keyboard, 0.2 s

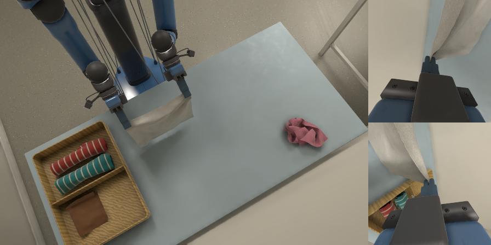R -264 1016 328, 39 59 -71, 28 -81 -52, 2. L -34 1018 453, 39 59 -71, -28 81 51, 2. Base. Camera 1318, -4 95 31, 100 4 0

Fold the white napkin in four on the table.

R> a1 f8 s1 z3 L> d1 f9 z2
